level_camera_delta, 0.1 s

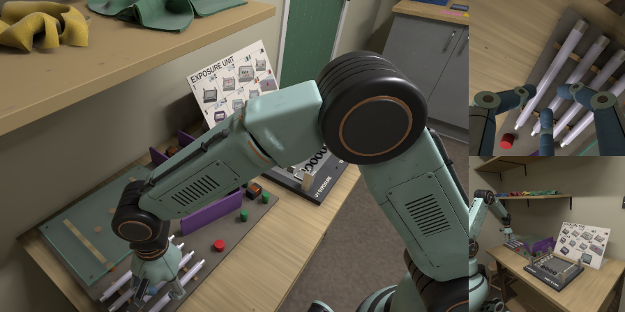R -139 625 291, 1 100 0, -77 1 63, 31, tips 0 -24 146, 21 12 146, -20 12 146. Base. Camera 690, 1 66 75, 100 -2 0

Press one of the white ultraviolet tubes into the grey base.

R500500500500500500499t500500500i500500500m500500500 B500500500
